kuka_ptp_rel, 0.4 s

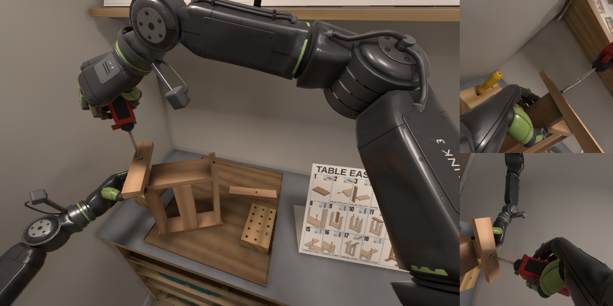R joints 119 11 -90 79 110 -49 -54, 523 132 469, 68 17 -71, -32 94 -8, 35, tips 13 20 124, 21 70 125, 3 70 125, -14 70 121, -29 69 109. L joints 22 47 -27 99 128 -29 14, 514 139 253, -1 -100 0, -100 1 -1, 53, tips 15 -14 124, 21 -82 125, 4 -83 126, -13 -83 122, -27 -77 109. Torso joints 457. Base. Head -13 38. Camera 106 -18 639, 77 -17 -61, -22 -98 0

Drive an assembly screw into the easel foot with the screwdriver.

R: PTP_REL {A1 0.03, A2 0.03, A3 -0.01, A4 0.06, A5 -0.01, A6 0.01, A7 0.04}
R: GRIP(20.1)
R: SET_little({little_x 0.8, little_y -1.8, little_z -0.6})
L: PTP_REL {A1 -0.02, A2 0.02, A3 0.00, A4 0.05, A5 0.00, A6 0.03, A7 0.01}
L: GRIP(38.3)
